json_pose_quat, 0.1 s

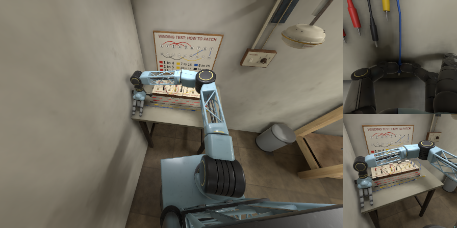R 706 379 4, -4 9 -100, -95 30 7, 3, tips 0 -15 156, 30 116 165, 0 11 158, -30 116 164. Base. Camera 13 195 787, 58 -7 -81, -12 -99 0
{"arm": {"position": [0.706, 0.379, 0.004], "rotation": [0.009, -0.589, 0.807, 0.048], "gripper": 0.003, "thumb": [0.000, -0.015, 0.156], "index": [0.030, 0.116, 0.165], "middle": [0.000, 0.011, 0.158], "ring": [-0.030, 0.116, 0.164]}, "base": [0.000, 0.000, 0.000]}

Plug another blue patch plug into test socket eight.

{"arm": {"position": [0.684, 0.382, 0.021], "rotation": [0.008, -0.589, 0.807, 0.049], "gripper": 0.000, "thumb": [0.000, -0.003, 0.150], "index": [0.030, 0.109, 0.170], "middle": [0.000, -0.009, 0.146], "ring": [-0.030, 0.109, 0.169]}}
